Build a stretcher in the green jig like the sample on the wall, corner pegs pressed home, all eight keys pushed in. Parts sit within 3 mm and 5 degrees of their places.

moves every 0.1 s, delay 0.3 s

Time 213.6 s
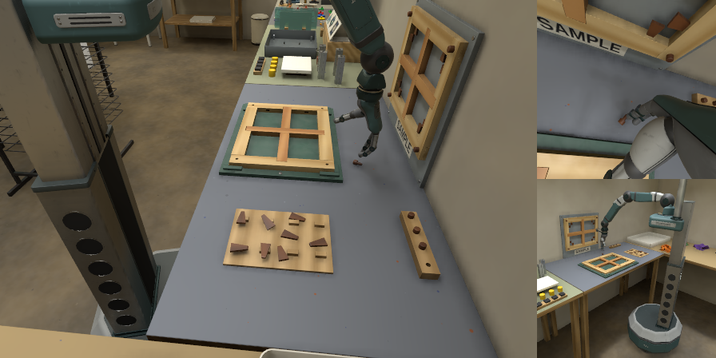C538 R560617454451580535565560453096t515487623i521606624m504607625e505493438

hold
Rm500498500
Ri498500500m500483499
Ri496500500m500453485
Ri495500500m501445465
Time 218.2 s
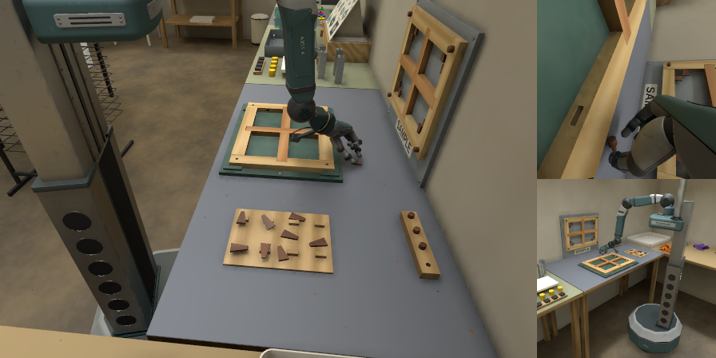C538 R565635450555573459560500580015t515525624i515568625m506544575e503508443

R500505500
hold
hold
Rt500505500i500495500
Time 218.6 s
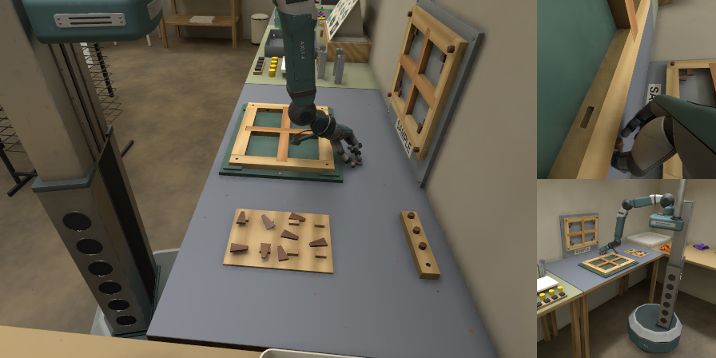C538 R566638450554573459560500580015t515525624i515568625m506544575e503511443

Rt500502500i500497500
Rt501505499i501495499m500500498
Rt501509498i501491497m500500497
Rt501510498i501490497m500500497
Ri501492498m500500497
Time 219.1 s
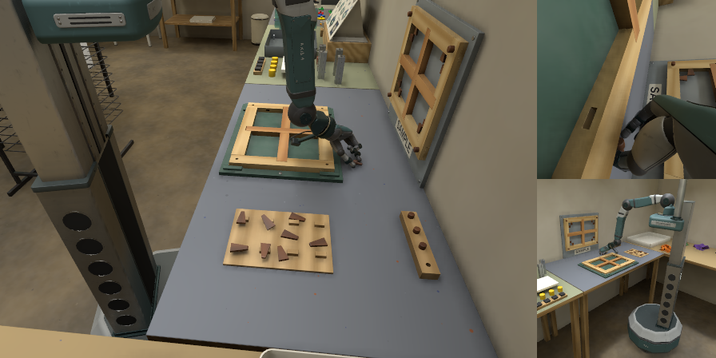C538 R566638450555573459560500580012t515528624i515566625m506544575e503511443

Rt501503500i501497500m500500497
Rt501503499i501496499m500500497
Rt501504499i501495499m500500497
Rt501506498i501494498m500500497
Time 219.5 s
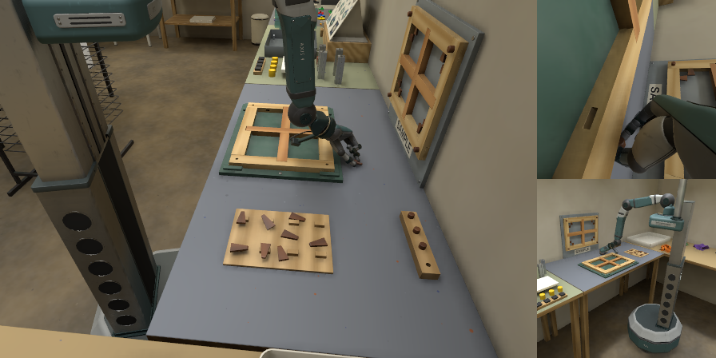C538 R566638450554573459560500580003t515534623i516560624m506544571e503511443

R500500500m500500497
R500496500m500500497
R500491500t500504499i500496499m500500497
R500488500t500501500i500499500m500501498
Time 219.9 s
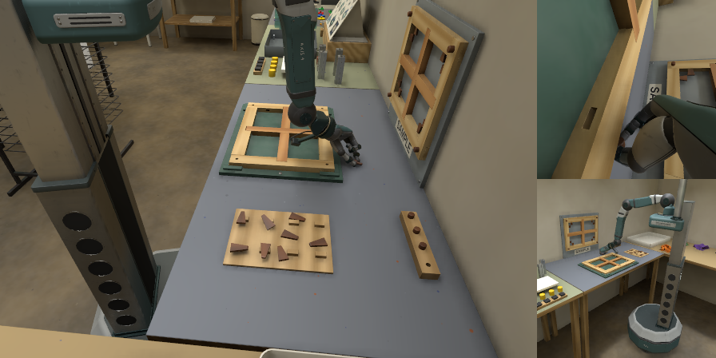C538 R566638450554573459560500580003t515534623i516559624m506544567e503511443

R500488500t500500501i499500500m500501500
R500488500i500499500m500500501
R500489500m500500502
R500493500t500502499i500498500
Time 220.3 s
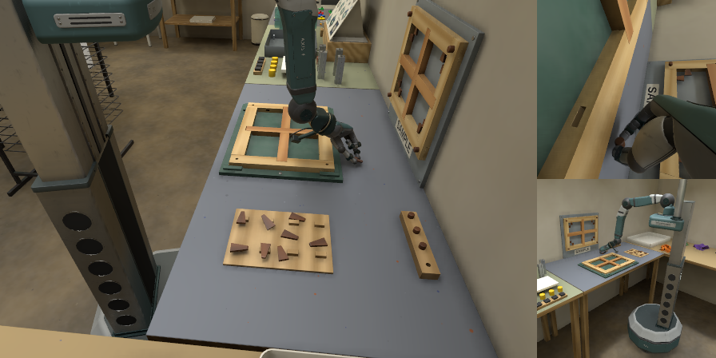C538 R565635450554573459560500580004t515533623i516560624m506544564e503506443

Rt500503499i500497500
Rm500500501
hold
R500498499i501496499
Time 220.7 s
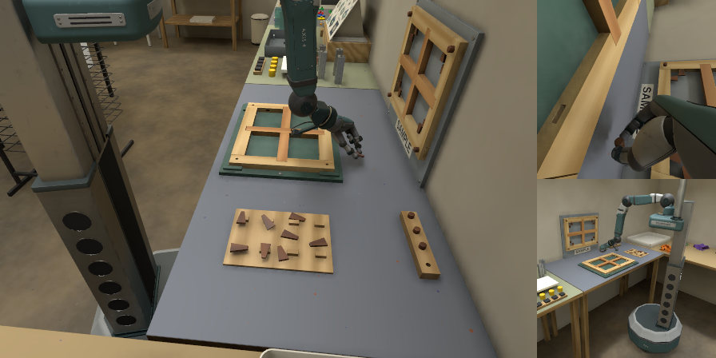C538 R565631450554573459560500580004t515533624i516560625m507544566e504503443

R498492498504504501500
R497486497509508502500
R495487495514512502500t501503500i500497499
R494493494517514503500
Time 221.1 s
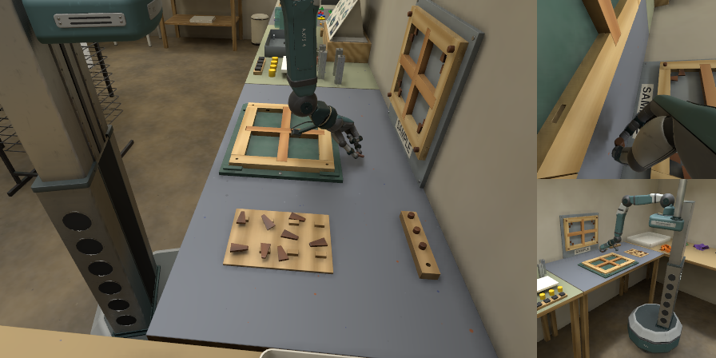C538 R565630450554574459560500580004t515533624i516560625m507544566e504502443

R493497493518515503500
R493498493518515503500
R493498493518515503500
R492498493518515503500
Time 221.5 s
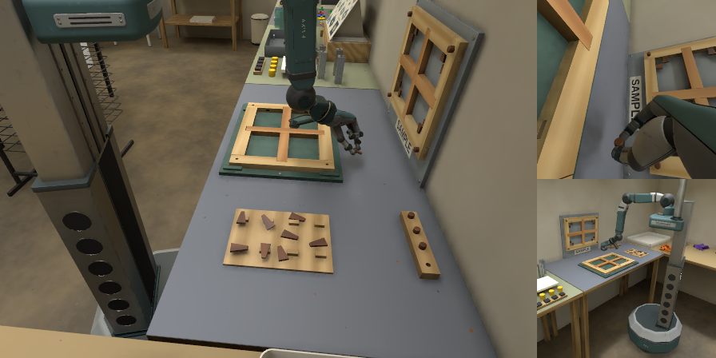C538 R563626448545583468574486566004t515533624i516559625m507544566e504497441

R492497493518515503500
R492498493518515503500
R492498493518515502500
R492499492518515502500
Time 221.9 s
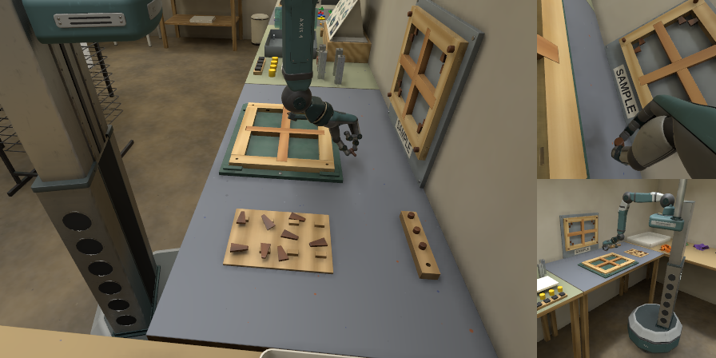C538 R559626446536592482587474542003t515533624i516559625m507544566e505496438

R492499492518515502500
R491499493518515502500t500504499i501496499
R491499493518515501500
R491499492518515501500
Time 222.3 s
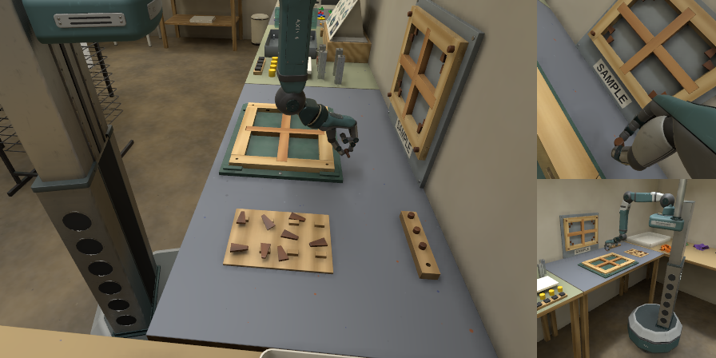C538 R555625444532595500594469514003t515533624i516559625m507544566e505496435

R491500492518515502500
R491500493518514502500
R491500493518514501500
R491500493518515501500
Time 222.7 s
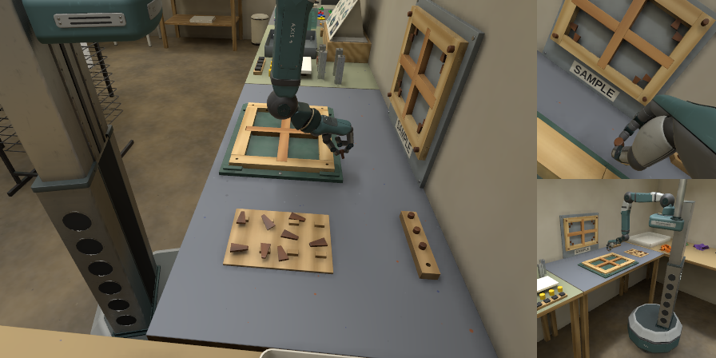C538 R551625442532593519594470485003t515533624i516559625m507544566e505497432

R491499493519515501500
R490500493519514500500
R490501493519514500500
R490501493518514500500
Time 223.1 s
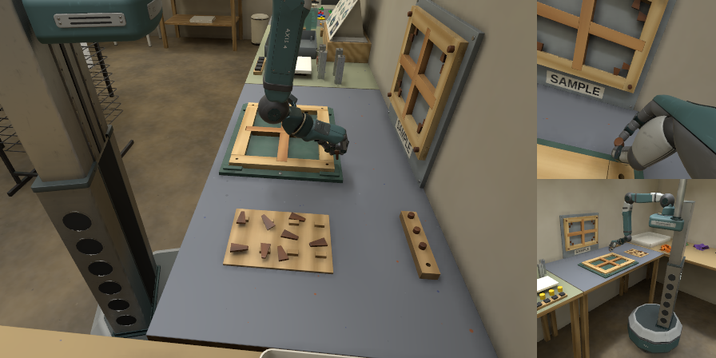C538 R548624440537585536588480458003t515533624i516559625m507544566e505499430

R491500494516512501500
R493500495513510501500
R496500497508506500500
hold
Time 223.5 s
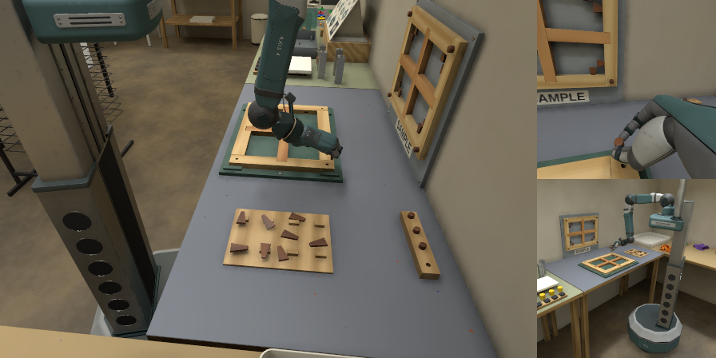C538 R544624438547573550577494437003t515533624i516559625m507544566e505502428

hold
hold
R499505501
R498509501
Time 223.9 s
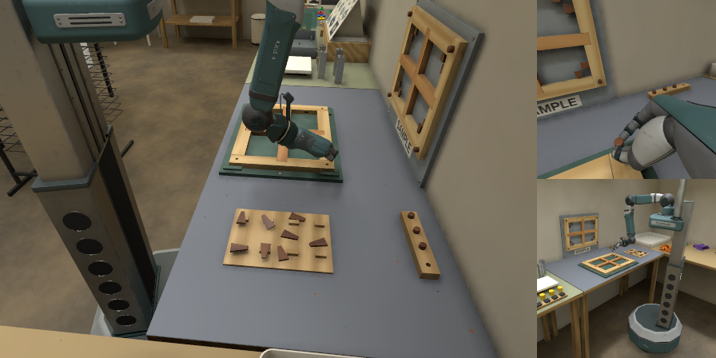C538 R542624437550568553573500431003t515533624i516559625m507544566e505503428

R498510500
R499508500
R500504500
hold
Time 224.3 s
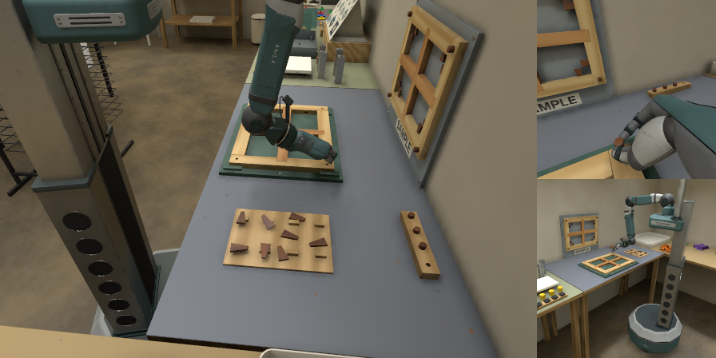C538 R542627437550568553573500431003t515533624i516559625m507544566e505506428

hold
R500502500
R500503500
R500503500
R500502499
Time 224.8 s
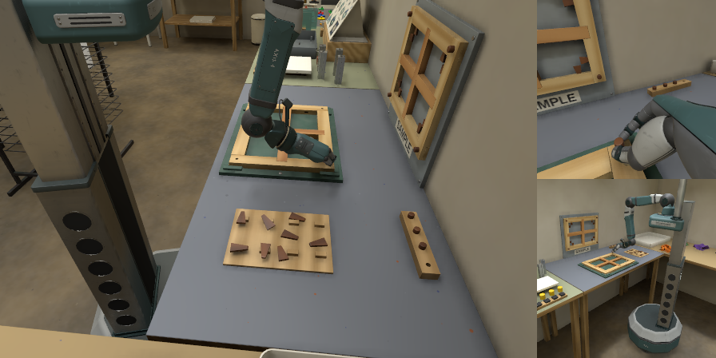C538 R542628437550568553573500431003t515533624i516559625m507544566e505507428

hold
R500501500
hold
hold
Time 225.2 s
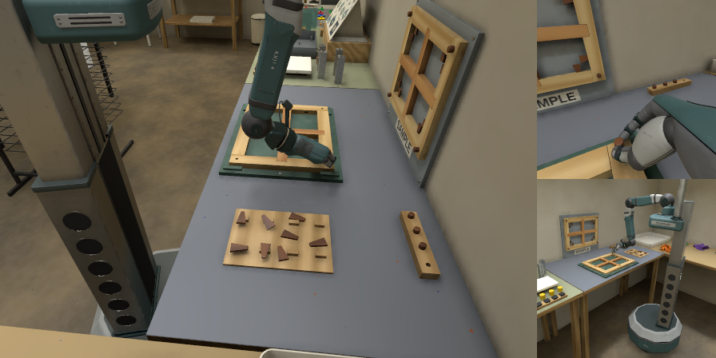C538 R542629437550568553573500431003t515533624i516559625m507544566e505508428

R500502500
R500504499
Rt501505499i500496499
Rt501504499i500497499
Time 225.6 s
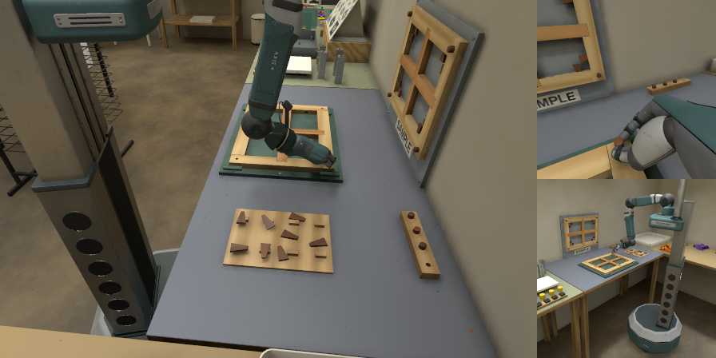C538 R542629437550568553573500431003t515533624i516559625m507544566e505508428

Rt500505499i500496499
Rt500504499i500497499
Rt500503499
Rt500501500i500499500
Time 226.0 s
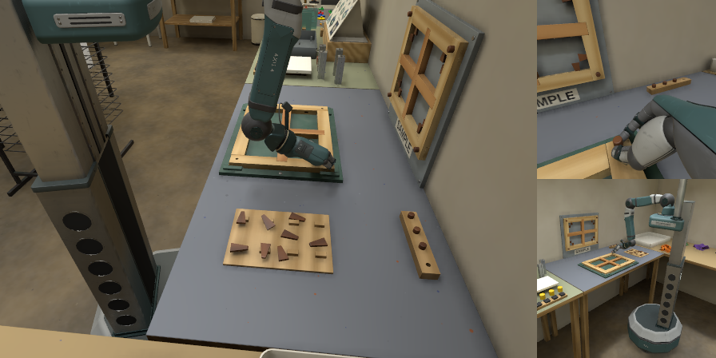C538 R541630437550568553573500431003t516534624i516559625m507544566e505509428

Rt500499500i500501500
Rt500497500i500503500
Rt500495500i500505500
Rt500492500i500508500m500499503
Rt500494500m500498504
Rm500499504
R500499500i499501500m500499503
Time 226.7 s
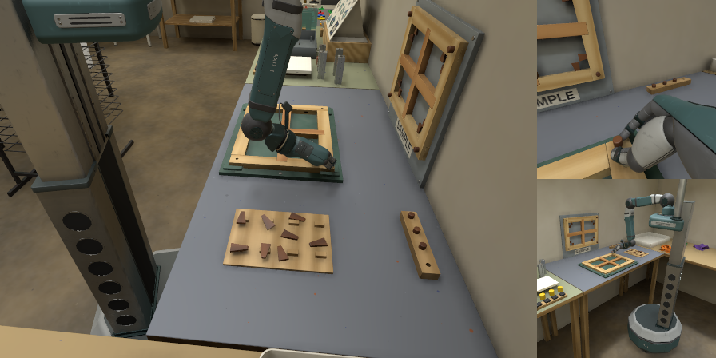C538 R542630437550568553573500431010t516529624i516564625m507544567e505509428

R500493500m500500502
R500486500m500500502
R500482500
R500484500m500501502
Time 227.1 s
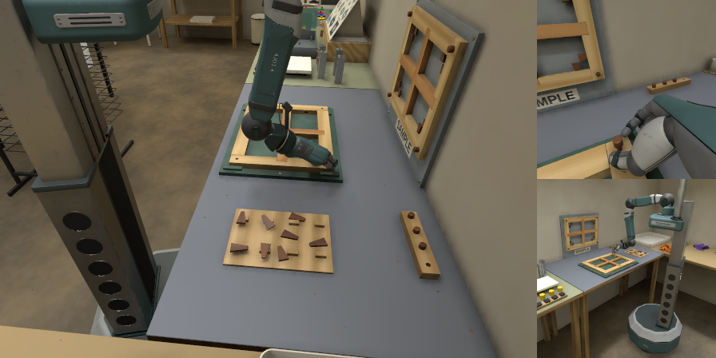C538 R541629437550568553573500431015t515525624i515568625m507542571e505508428

R500490501
hold
hold
R500500500
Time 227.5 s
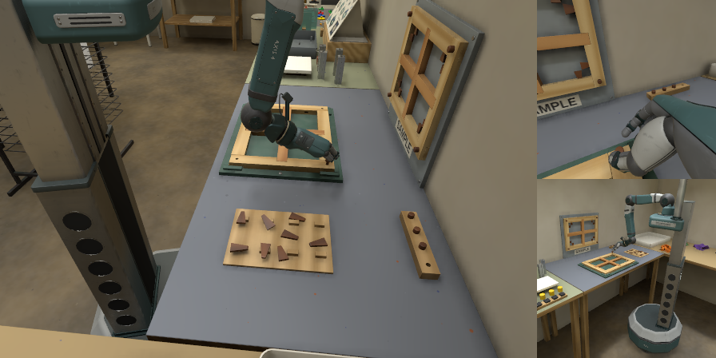C538 R542623437550568553573500431015t515525624i515568625m507543573e505503427

hold
Rt500496501i500506502m499500505
Rt499485502i500518502m499504522
Rt499472501i506529501m498527544
Rt500468498i506528498m498549545
Rt501476497i506520497m499553529
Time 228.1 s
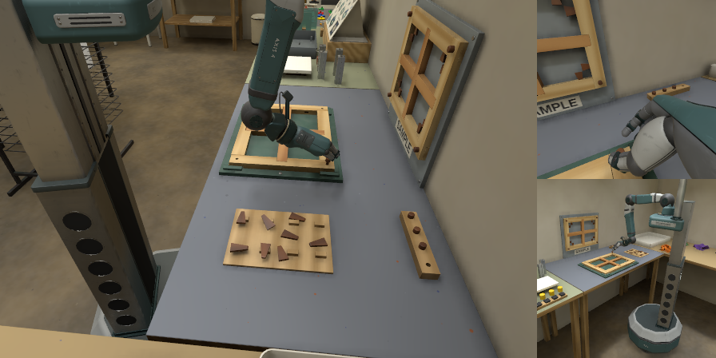C538 R542623437550568553573500431023t515521625i515575627m506543581e505502428

Ri505510497m503540509
Rm502521500
hold
Rt500499500
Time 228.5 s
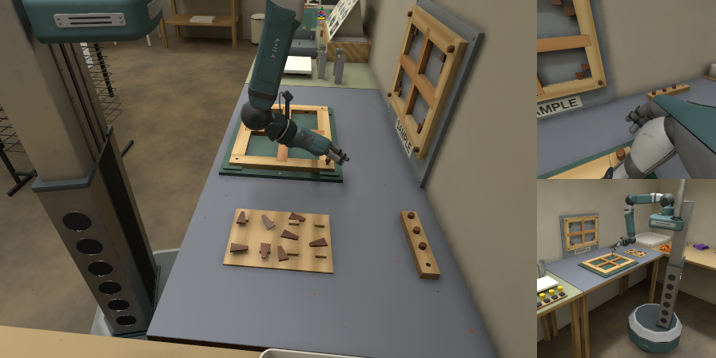C538 R542623437550568553573500431092t515491624i521603625m504592626e505502428

hold
R500497500t500516501i500484501m500488500
R500492500t500513501
R501488500498499501500t500512501i500486501m500488500
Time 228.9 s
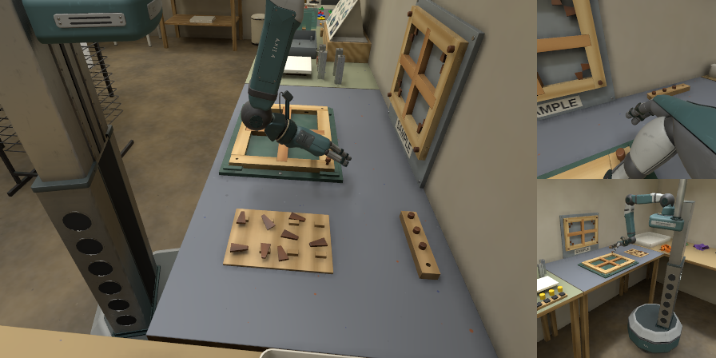C538 R542623437550568553573500431096t515488623i524606624m506606625e505502428

R502488501495497502500t500507500i500488500m500488500
R502491501493495502500t500503499i500487500m500488500
R503495501492494503500t500502498i500489500m501488500
R503498501491493503500t500509499i500488500m501488500
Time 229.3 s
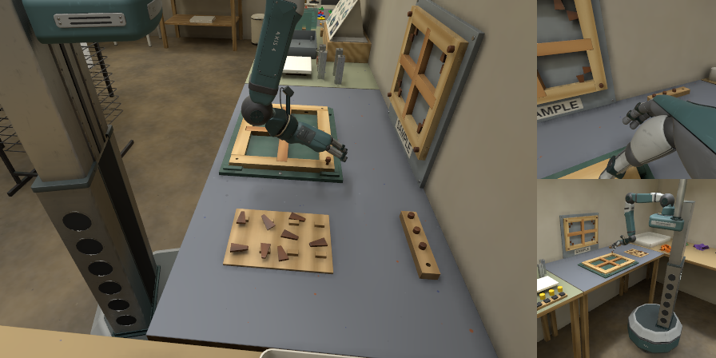C538 R542619437548571552574499433071t515503626i524588626m506591625e506496428

R504499502491493503500t500511500i500489500m500488500
R504499502491493503500t500511500i500495500m500489500
R503498501491493503500t500511500i500496500m500495500
R503499501491493504500t500511500m500496500
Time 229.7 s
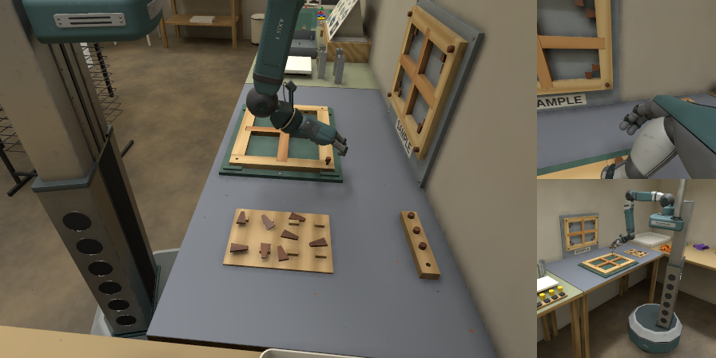C538 R543618437540579546580494441049t515510624i524572626m507576625e505492428

R503499501491493504500t500503499i500497499
R503499502492493503500t501518496i499489498m499489497
R503499502492492503500t500505499i500497499m500498499
R504499501491492503500t501521495i499491498m500491497
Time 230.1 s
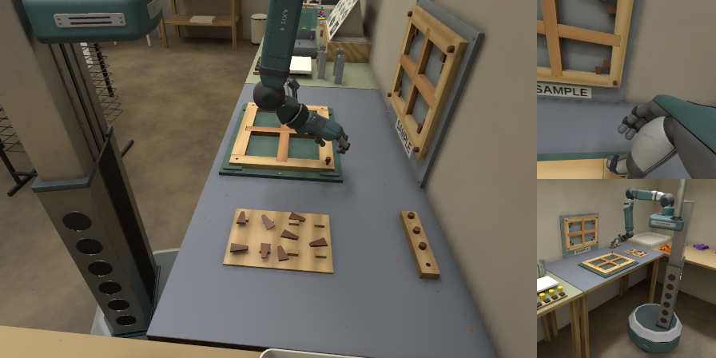C538 R544617438531587539586492450032t515522624i524568625m506569625e505488428

R503499501492492503500t499495502i501506501m500505502
R503499501492492503500
R503499502492492503500
R503499502492492503500i500503501
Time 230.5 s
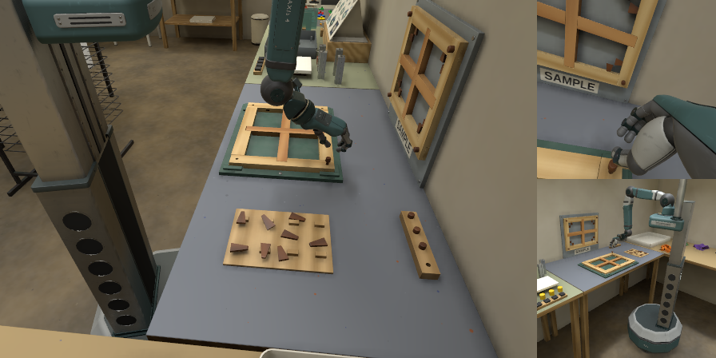C538 R545617438522592532592491462010t516536621i523561624m506562623e505485429

R503499502492492503500
R503499501493492503500
R503500502493492503500
R503500502493491503500
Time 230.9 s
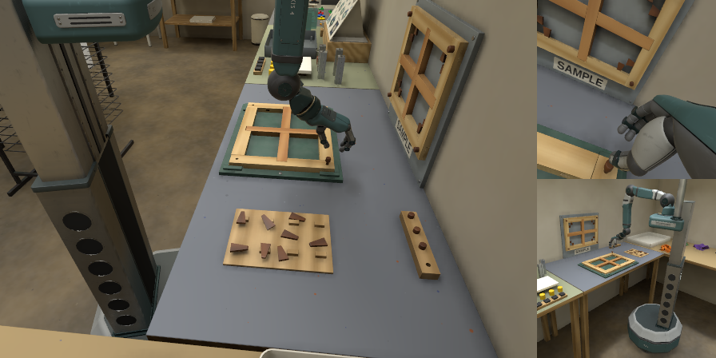C538 R546617438515596523596492474028t515526624i524568626m506568625e504482430

R503500502492491503500
R503499501493491503500
R503499501493491503500
R503501502493491503500
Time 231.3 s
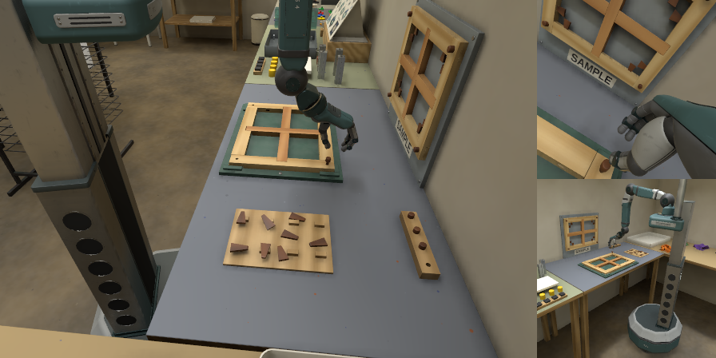C538 R547617438508599514599494487028t515525624i524569626m506568625e504480431

R503504502493491503500
R502508501495493503500
R501511501496495502500
R501512501
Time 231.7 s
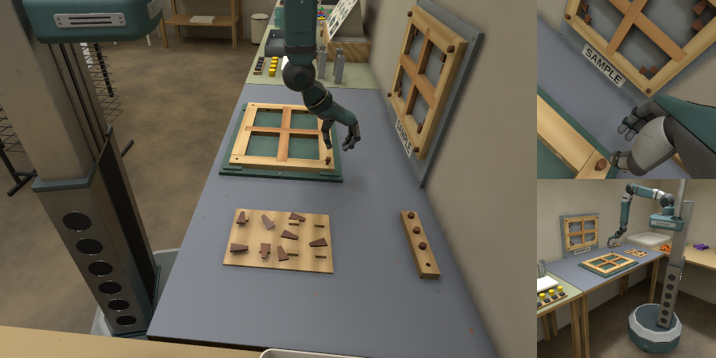C538 R548618439502600504600498501028t515525624i524569626m506568625e504479432

R500513500499499500500
R500510500
R499506500
R500501500500500500500
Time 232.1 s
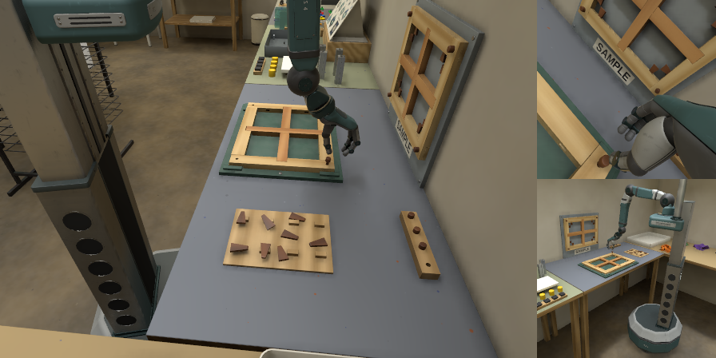C538 R548623439500600500600500506028t515525624i524569626m506568625e504483432

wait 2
R500501500
R500503500
R500505500
R500507500
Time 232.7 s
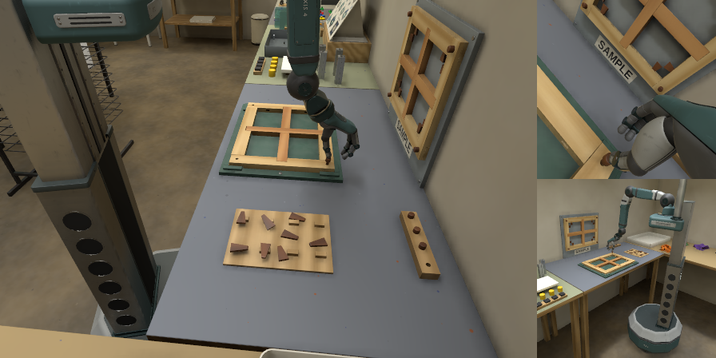C538 R548624439500600500600500506028t515525624i524569626m506568625e505485432

R500510500
R500510500
R500511500
R500512499
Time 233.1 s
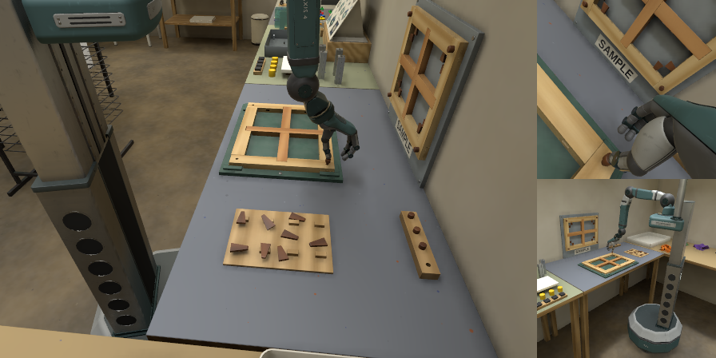C538 R548626439499600500600501506028t515525624i524569626m506568625e505487432

R499514499t501502500
R499517499
Rt501503501
Rt501503501
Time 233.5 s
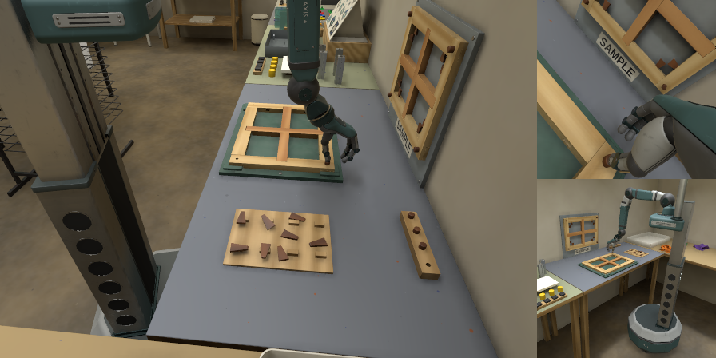C538 R548628439499600500600501506030t514524624i524569626m506568625e505488432

hold
R499517499t502504501
R499515499t502501501i500499500
R499505499t501502500
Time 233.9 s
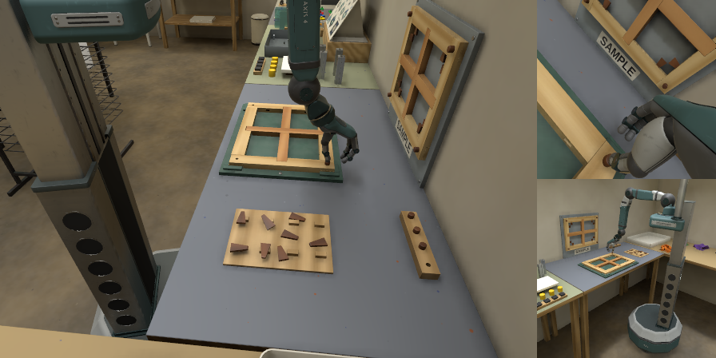C538 R548628439498600500600502506029t514524624i524569626m506568625e505488432

R501493498t502502500
R507480491500502497500
R514471481500504498500t501501500
R525480466500507499500
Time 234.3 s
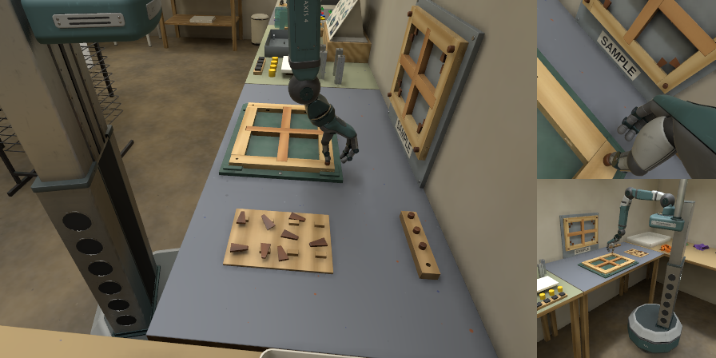C538 R548627439498600500600502506027t515525624i524568626m506568625e505487432

R536493454500510500500t499500500
R541500447500511500500
R542500446500510500500
R541499446500509499500
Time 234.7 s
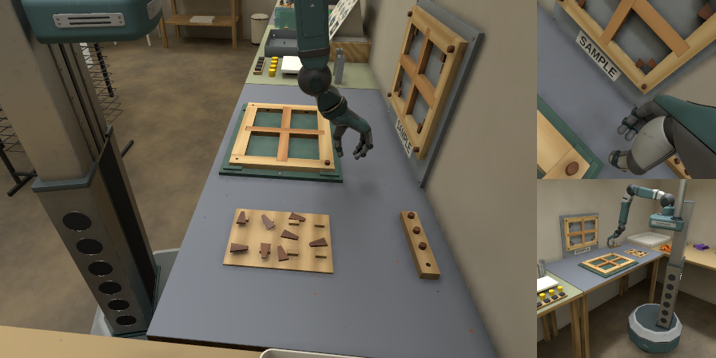C538 R558619426499600500600501496027t516526624i524568626m506568625e504482424

R541500446500509499500
R539507448500508500500
R536514453499506500500
R523522468499504499500
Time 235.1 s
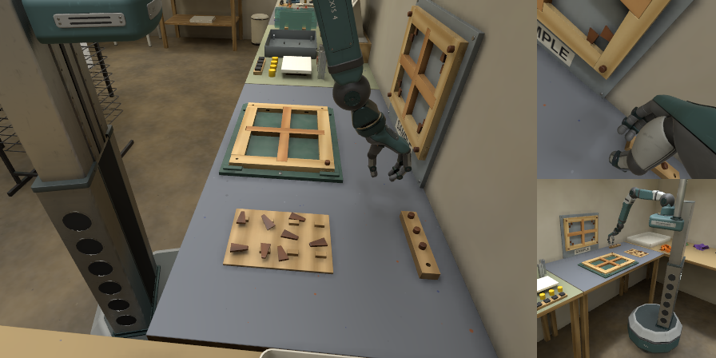C538 R575619403499600500598501482027t515526624i524568626m506568625e504489412

R510526485
R502518496
hold
hold
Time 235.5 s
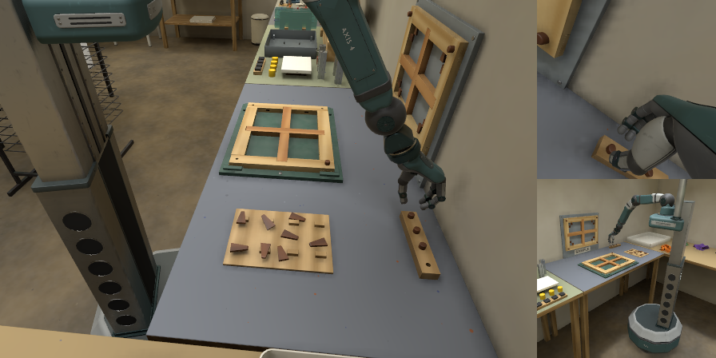C538 R585627389499600500597501476027t515526624i524568626m506568626e502506406

hold
R500504500
R500508500
R500510500
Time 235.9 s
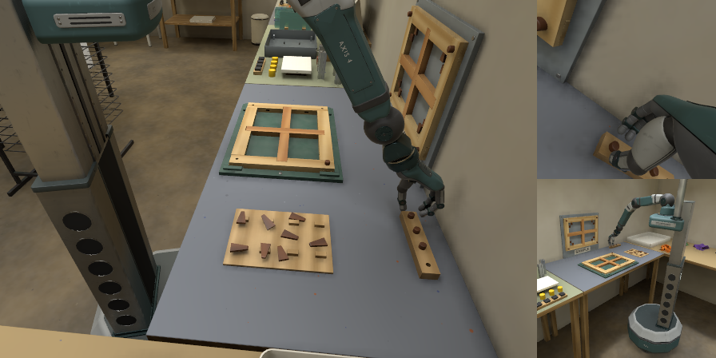C538 R585629389500600500597500476027t515526624i524568626m506568626e502508406

R500509500
R500506500
hold
R499500500
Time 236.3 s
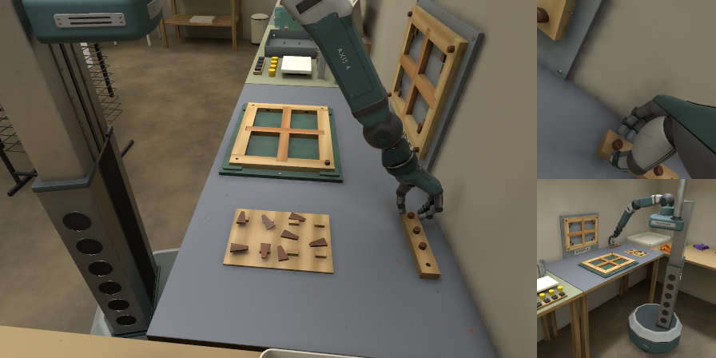C538 R585632389500600500597500476027t515526624i524568626m506568626e502512406

hold
Rm501500500
Rt500505500i500494500m500495500
hold
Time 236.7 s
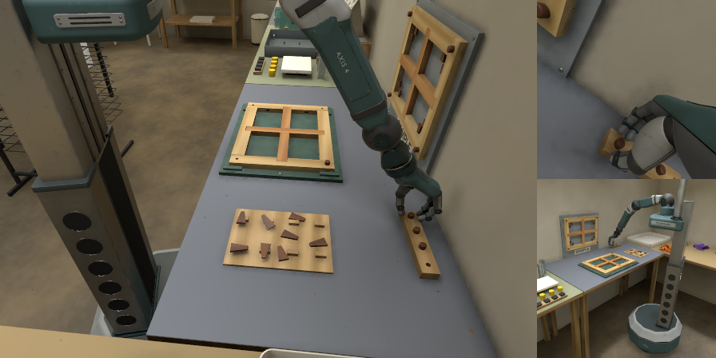C538 R585633389500600500597500476027t515526624i524568626m506568625e501513406

Rt500505500i500494500m500495500
Rt500504500i500500499m500494500
Rt500502500m500495500
Rt501506498i499495499m500497499
hold
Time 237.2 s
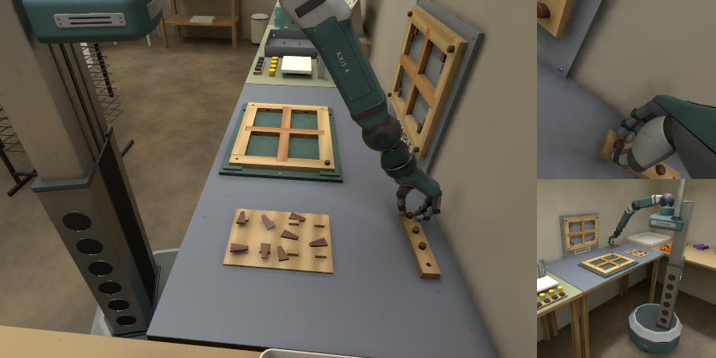C538 R585633389500600500597500476017t515531625i524562626m506563626e501513406

Rt500506498i499494499
R500499500t500505499i500496499m500499499
R500494500t500505499i500496499m500498499
R500488500t501506498
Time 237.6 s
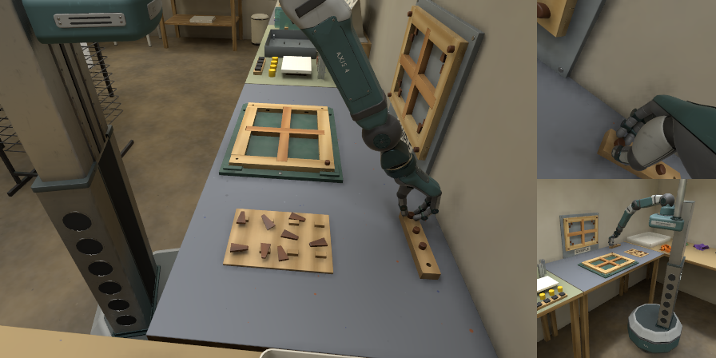C538 R585633389500600500597500476009t516535623i523559625m506559625e501513406

R500486500t501507498i499495499m500497499
R500485500t502508498i499494499m500497499
R500484500t502509498i499493498m500496499
R500484500t502510497i498492497m500496498
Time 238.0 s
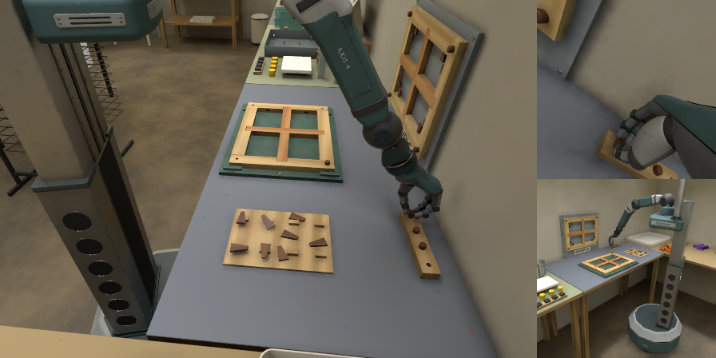C538 R585629389500600500597500476007t515536623i524559625m506559624e502508406

R500489500t502512496i498491497m500495498
Rt502513495m499495498
Rt502514495i498491497m499494498
Rt502515495i498490497
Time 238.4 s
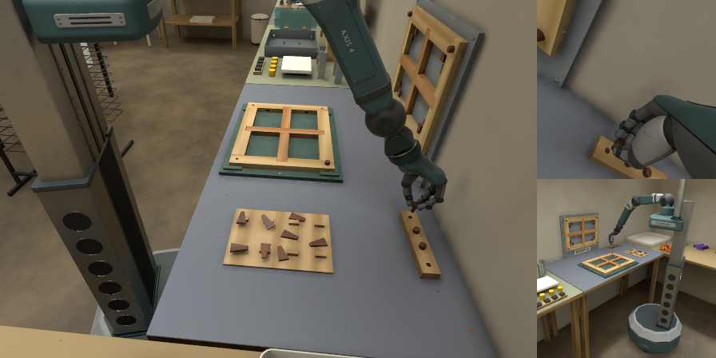C538 R585624389500600500597500476006t515537623i524558625m506558624e503503406

R498500501i498489496
R485500507t502513495i498490496
R471500514500499500500t502511497i498491497m500497499
R459500520500498500500t502508497i498493497m501498499
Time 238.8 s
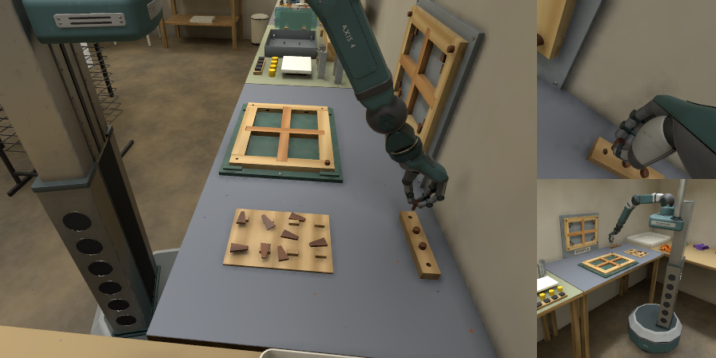C538 R585623389500600500597500476005t515537623i524558626m506557624e503501406

R453500523500498500500t502508498
R450500524500497501500t502507498m500499500
R450500524500497501500
R450500525500497501500
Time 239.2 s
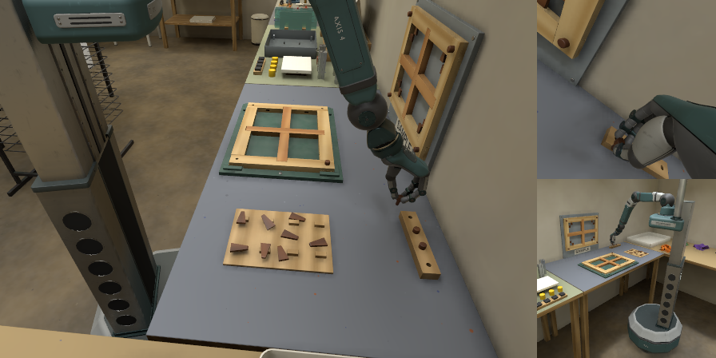C538 R572623395500600500597500478005t515537624i524558626m506557624e503491408

R450500525500497500500
R450500525500496500500
R450501525500496501500t502507498i498493498
R450501525500496501500m501500499
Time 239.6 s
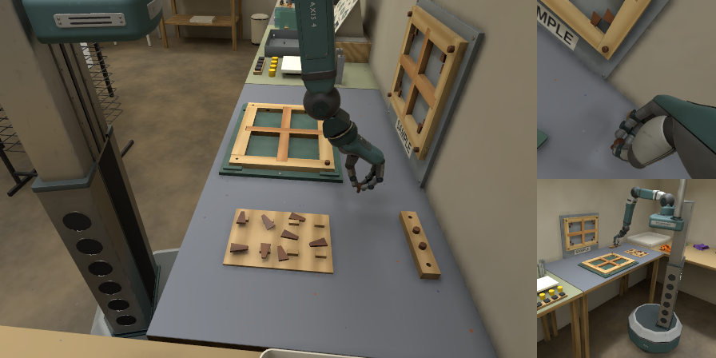C538 R551623406500600500598500482006t515537624i524558625m506557625e503483412

R450500525500495501500i499494498
R450500525500494501500t501506498
R450501525500494500500m500499500
R450501525500493500500t502508498i498493498m500498500
